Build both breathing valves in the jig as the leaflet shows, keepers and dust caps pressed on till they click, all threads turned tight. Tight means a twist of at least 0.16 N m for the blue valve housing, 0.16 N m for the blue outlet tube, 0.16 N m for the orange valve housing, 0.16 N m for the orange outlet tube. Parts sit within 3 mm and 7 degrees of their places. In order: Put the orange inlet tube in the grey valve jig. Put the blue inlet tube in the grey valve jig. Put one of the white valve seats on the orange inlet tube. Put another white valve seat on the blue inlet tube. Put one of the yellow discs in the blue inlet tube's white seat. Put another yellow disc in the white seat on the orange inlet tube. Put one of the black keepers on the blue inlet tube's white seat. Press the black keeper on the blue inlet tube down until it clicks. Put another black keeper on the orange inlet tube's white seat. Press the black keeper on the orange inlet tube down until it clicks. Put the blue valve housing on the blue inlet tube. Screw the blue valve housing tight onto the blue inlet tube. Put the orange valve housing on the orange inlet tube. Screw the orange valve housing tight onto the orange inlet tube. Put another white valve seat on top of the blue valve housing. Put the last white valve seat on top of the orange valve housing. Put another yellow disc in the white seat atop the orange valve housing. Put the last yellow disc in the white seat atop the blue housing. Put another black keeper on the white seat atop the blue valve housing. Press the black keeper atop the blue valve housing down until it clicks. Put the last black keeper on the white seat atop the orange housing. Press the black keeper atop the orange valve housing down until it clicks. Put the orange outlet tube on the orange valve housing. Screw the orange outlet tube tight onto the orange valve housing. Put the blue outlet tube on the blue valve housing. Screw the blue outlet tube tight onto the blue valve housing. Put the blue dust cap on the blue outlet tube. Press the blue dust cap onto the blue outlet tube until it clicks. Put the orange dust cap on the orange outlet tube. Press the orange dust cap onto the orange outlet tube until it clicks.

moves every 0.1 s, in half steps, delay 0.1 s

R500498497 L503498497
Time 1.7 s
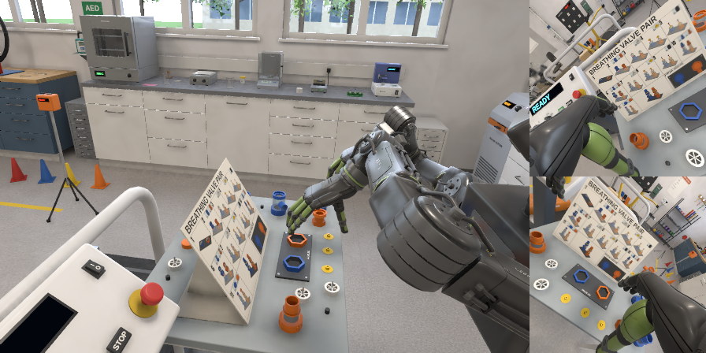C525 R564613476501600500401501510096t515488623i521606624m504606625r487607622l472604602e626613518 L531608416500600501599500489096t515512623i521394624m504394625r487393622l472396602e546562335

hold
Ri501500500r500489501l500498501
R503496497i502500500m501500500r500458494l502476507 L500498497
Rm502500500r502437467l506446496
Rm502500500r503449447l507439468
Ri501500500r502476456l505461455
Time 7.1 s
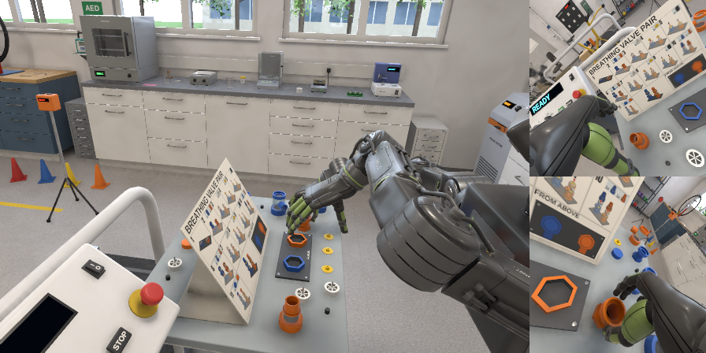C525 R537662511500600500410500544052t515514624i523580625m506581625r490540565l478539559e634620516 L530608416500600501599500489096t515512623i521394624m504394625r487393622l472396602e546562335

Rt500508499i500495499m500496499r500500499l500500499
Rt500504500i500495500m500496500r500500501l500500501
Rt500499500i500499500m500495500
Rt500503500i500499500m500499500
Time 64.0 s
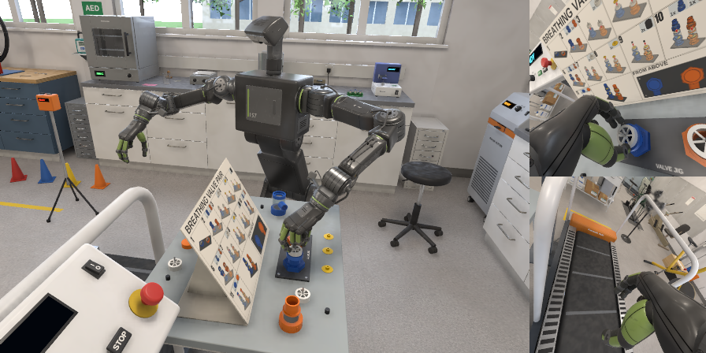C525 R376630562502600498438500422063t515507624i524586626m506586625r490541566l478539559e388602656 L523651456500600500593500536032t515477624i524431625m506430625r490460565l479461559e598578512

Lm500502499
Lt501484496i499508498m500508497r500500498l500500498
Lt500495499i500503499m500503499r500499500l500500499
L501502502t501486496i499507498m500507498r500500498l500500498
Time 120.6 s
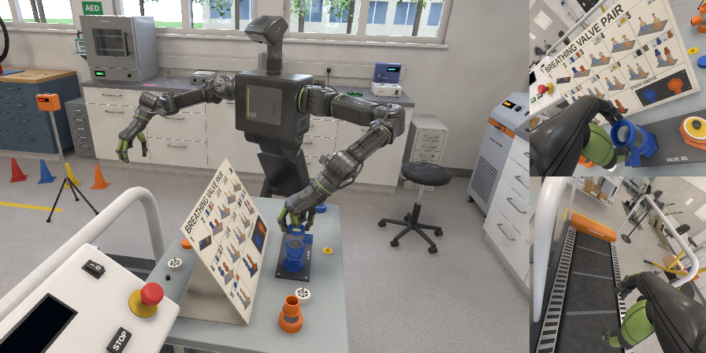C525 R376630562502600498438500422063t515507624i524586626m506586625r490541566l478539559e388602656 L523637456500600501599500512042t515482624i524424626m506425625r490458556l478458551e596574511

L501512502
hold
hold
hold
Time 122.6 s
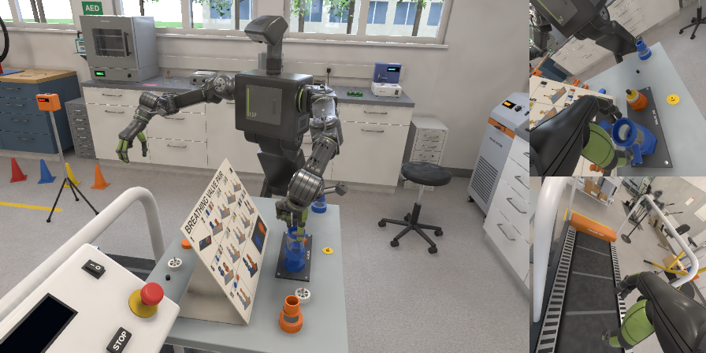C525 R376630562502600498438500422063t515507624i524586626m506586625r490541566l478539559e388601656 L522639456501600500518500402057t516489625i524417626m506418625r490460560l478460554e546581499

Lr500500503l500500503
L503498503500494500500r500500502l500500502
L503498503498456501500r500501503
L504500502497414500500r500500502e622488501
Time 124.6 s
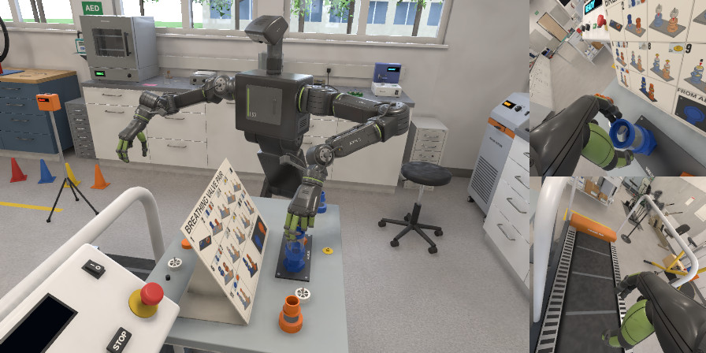C525 R376630562502600498438499422063t515507624i524586626m506586625r490541566l478539559e388601656 L523639457500600501532499595056t516489625i524417626m506418625r490460566l479460559e599574513

L500498503497396500500t500495500i500502500m500503500r500500499
L500496503497402500500t499497500i500504500r499500500
L501496502499440498500t500494499m500503499r500500499
Lt500499500i500501500m500501500r500500501
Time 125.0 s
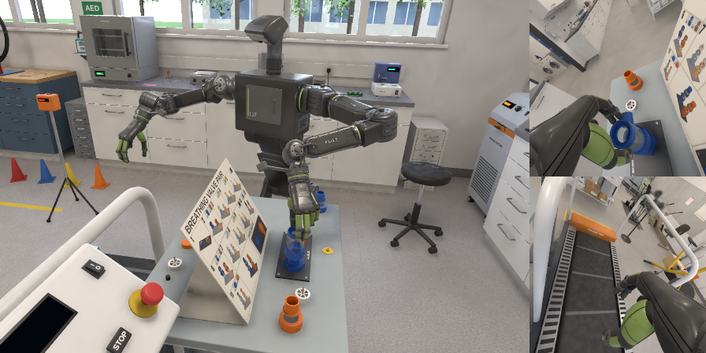C525 R376630562502600498438500422063t515507624i524586626m506586625r490541566l478539559e388601656 L523639457500600500468500595048t515484624i524421626m506421625r490460566l479460559e588576506

Lt500501500i500501500
L503498500500500500500
L501498502
Lt500495500i500506500m500505500
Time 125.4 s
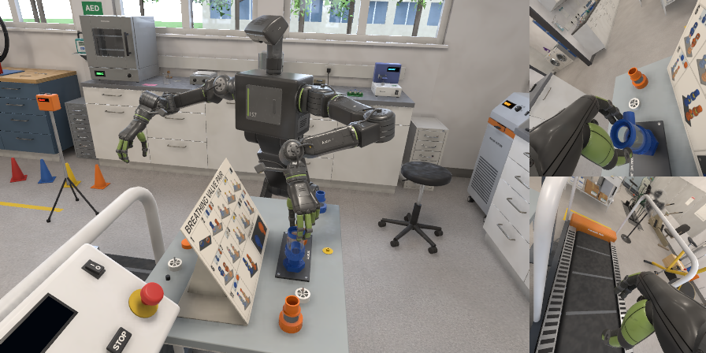C525 R376630562502600498438499422063t515507624i524586626m506586625r490541566l478539559e388601656 L523639457500600500468500595050t515485625i524421626m506421625r490460567l479460559e587576506

L500500500t500495500l500501501
Li500506500m500505500
Lt500499500i500502500m500501500
L503500500500516500500t500493499i499504499m500502499r500500499l500500499
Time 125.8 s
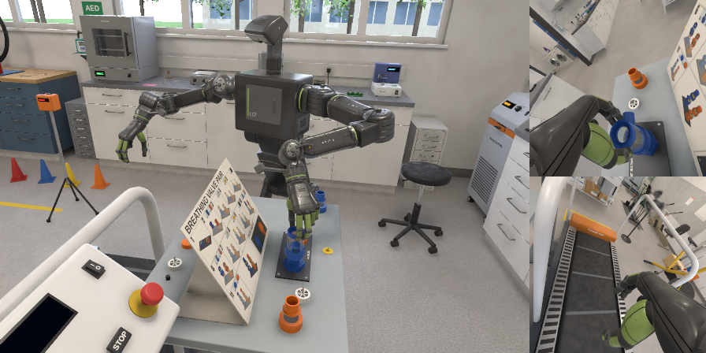C525 R376630562502600498438500422063t515507624i524586626m506586625r490541566l478539559e388601656 L523639457500600500468500595045t515484625i524425626m506425626r490460567l479461560e587576506

L503500500501558502500t501486497i499507498m500505498r500500497l501500497
L503500500501592502500t501480496i499510498m500508498e565494535
L501500502501596502500r500500497l501500497
L501500502501590502500t501482497r500500497l501500497
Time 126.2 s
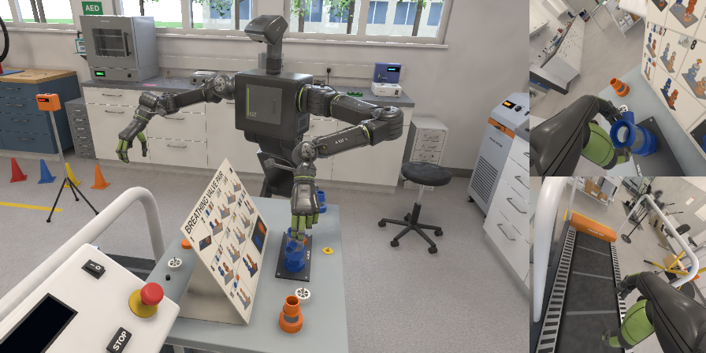C525 R376629562502600498438499422063t515507624i524586626m506586625r490541566l478539559e388600657 L523640457500600500523499597042t515482624i524425625m506426625r490460564l479461557e598575512

Re499502498 L501500502501580502500r500500497e528492518
L500498500498572501500r500500497l500500498
L500498500498568501500r500500497l500500498
L501498502500566500500
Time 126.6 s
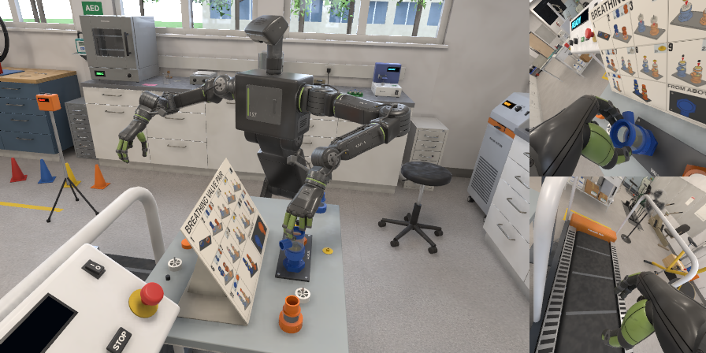C525 R376630562502600498438499422063t515507624i524586626m506586625r490541566l478539559e388601656 L523640456500600500572500570042t515482624i524425625m506426625r490460560l479461554e602574515

L500498500500566500500i499510498r500499497l500499498
L500498500500566500500
L498498501500570500500
L498498501501580502500
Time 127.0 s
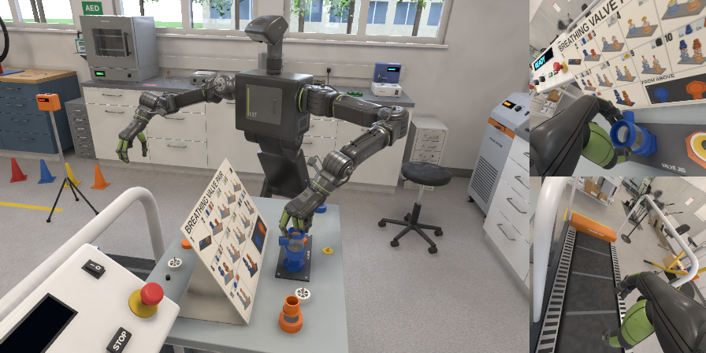C525 R376630562502600498438499422063t515507624i524586626m506586625r490541566l478539559e388601656 L523640456501600500596499527042t516482624i524425625m506426625r491459557l479460552e599576512

L497498503501588502500r499499499l500499499
L497498503500598500500
L500498503500606500500
L500498503500608500500r500498499l500499500
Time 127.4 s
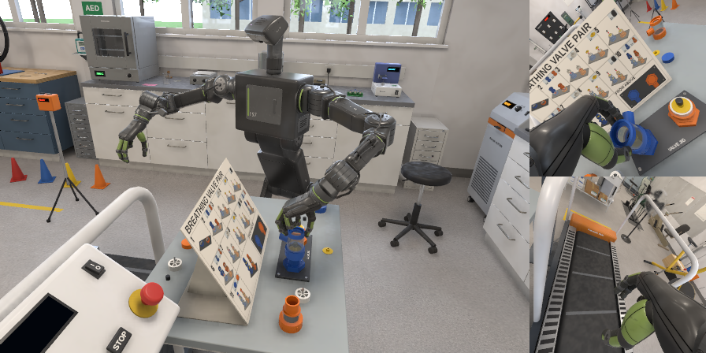C525 R376630562502600498438499422063t515507624i524586626m506586625r490541566l478539559e388601656 L522640456500600500590500457042t516482624i524425625m506426625r490459557l478459551e582581504

L500496503500608500500
L500496503499610498500
L500496503499608498500t500485498i499509499m500506499
L501494504499572498500t500494499i500504499m500503499
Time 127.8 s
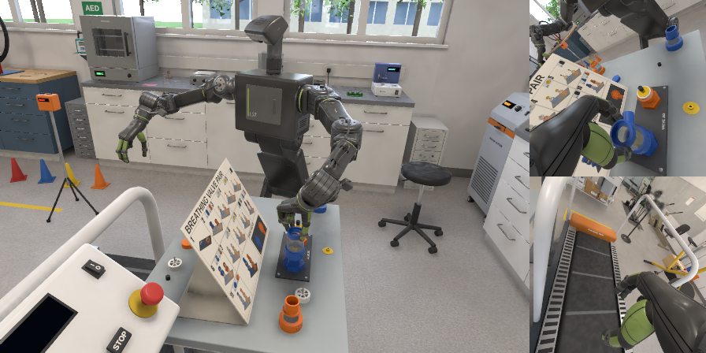C525 R376630562502600498438500422063t515507624i524586626m506586625r490541566l478539559e388600657 L522640456499600500531501405042t516482624i524425625m507426625r490457556l478458551e554583499

L503494503499530498500t500501500i500499500m500499500
Lt500503500i500497500m500497500
Lt500504500i500495500m500495500
Lt500506500i500494500m500493500r500501502l501502502
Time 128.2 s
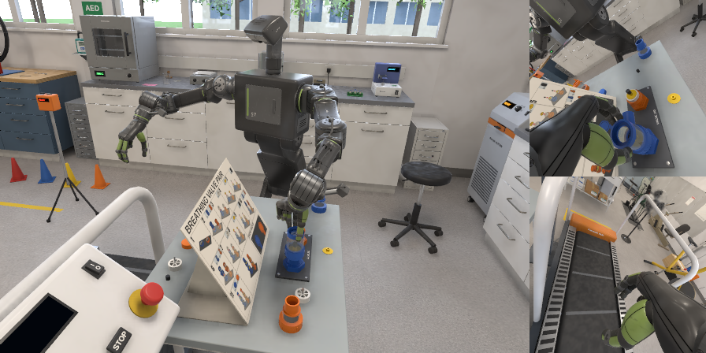C525 R376630562502600498438500422063t515507624i524586626m506586625r490541566l478539559e388600657 L522640457499600500518500402048t516485624i524422625m507423625r490457556l478458551e550582499

Lt500504500m500495500r500503504l501502503
Li499498500r500501505l500502506
Lt499500500r500501503
Lr500500502
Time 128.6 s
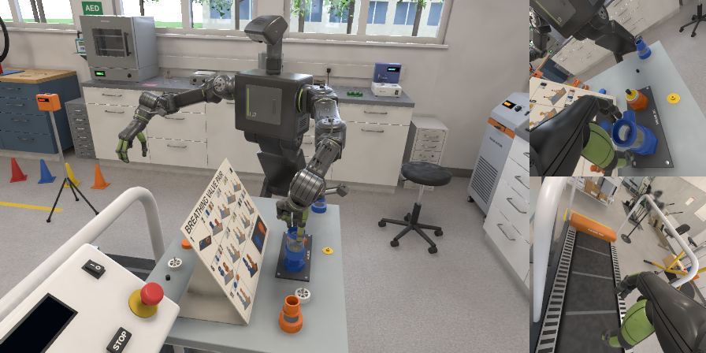C525 R376630562502600498438500422063t515507624i524586626m506586625r490541566l478539559e388600657 L522640457499600500518500402057t515489624i524418625m507418625r490459561l478461556e549582499

L503498503499496498500r500500502l501500502
L503498503499462498500r500500502l501500502e540494496
L503500503500420500500r500500502
L507500502500398503500r500500502
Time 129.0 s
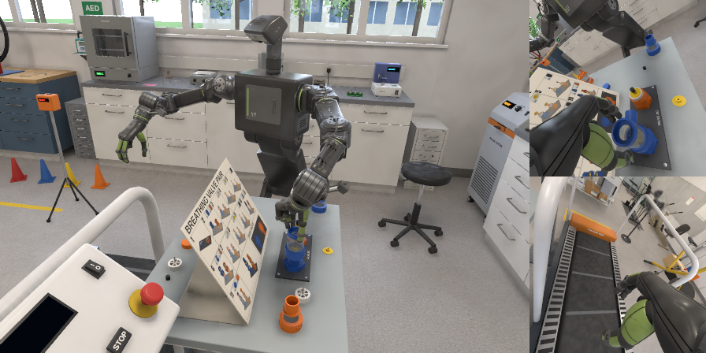C525 R376630562502600498438500422063t515507624i524586626m506586625r490541566l478539559e388600657 L522640456501600500546499411057t515489624i523418625m507418625r490459563l479461559e560582499

L506498501500390503500r500500502l500500501e634500525
Re501508494 L504498502498390501500
L501496502498390501500r500501501e613490540
L501498504500396503500r500501501
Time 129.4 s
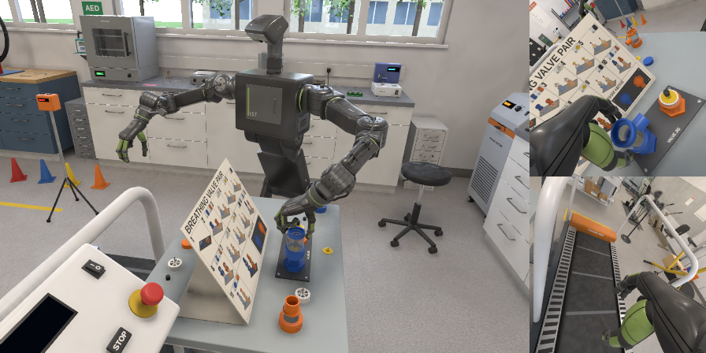C525 R377630562502600498438500422063t515507624i524586626m506586625r490541566l478539559e388601657 L523640456502600500596498472057t515489624i523418625m507418625r490459565l478461560e587581506

L500494503500406503500e572478537
L503498503498414501500
L503498503498424501500
L503498503498432501500e525482515
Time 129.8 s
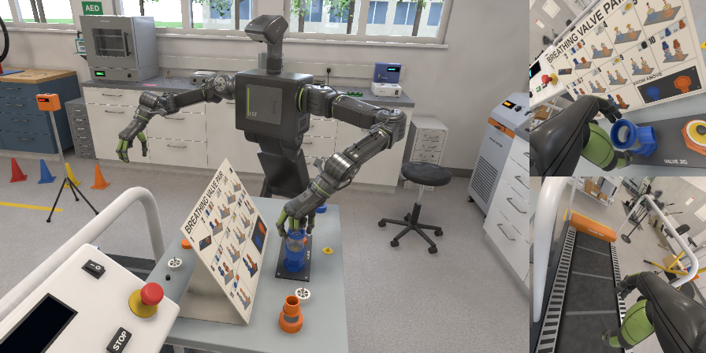C525 R376630562502600498438500422063t515507624i524586626m506586625r490541566l478539559e388601656 L523640456501600500593499536057t515489624i523418625m507418625r490460566l479461560e600577513

L501498502500434500500
L500498503501434502500
L501498504500434500500
Re498500501 L503498503500434500500e496516498
